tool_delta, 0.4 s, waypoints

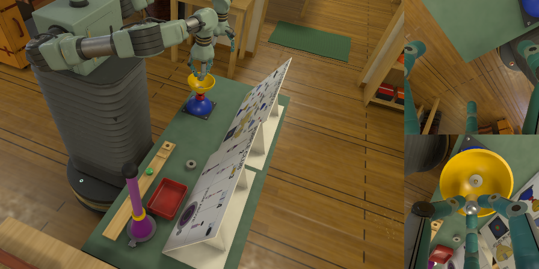R 42 718 995, 0 100 0, 93 0 -36, 20, tips 0 -18 146, 16 9 146, -15 9 147. L 118 725 1214, 0 100 0, -38 0 -92, 133, tips 0 75 147, 64 -37 147, -65 -37 146. Base. Camera 915, 5 74 67, 100 -7 0

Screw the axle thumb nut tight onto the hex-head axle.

R516502512499500493485t500508497i490493495m511495495 L500501500500500500500t500500500i500500500m500500501 B500500500
